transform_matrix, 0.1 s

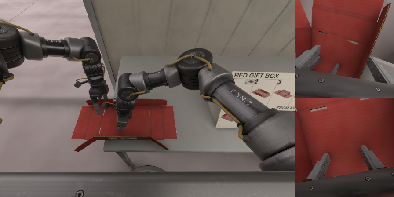R 407 144 817, -1 26 -96, 100 4 0, 72. L 480 238 880, -33 0 -94, 94 -1 -33, 110. Base. Head 0 55. Camera 121 -1 1447, 57 0 -82, 0 -100 0
right matrix: -0.039 0.999 -0.011 0.407 0.964 0.041 0.262 0.144 0.262 0.000 -0.965 0.817; gripper: 0.072
left matrix: 0.005 0.943 -0.332 0.480 1.000 -0.005 0.000 0.238 -0.001 -0.332 -0.943 0.880; gripper: 0.110
base: 0.000 0.000 0.000
head: -0.001 0.959

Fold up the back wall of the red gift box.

right matrix: -0.036 0.999 -0.010 0.408 0.965 0.037 0.260 0.144 0.261 0.000 -0.965 0.809
left matrix: 0.009 0.939 -0.345 0.474 1.000 -0.010 -0.001 0.238 -0.005 -0.345 -0.939 0.879
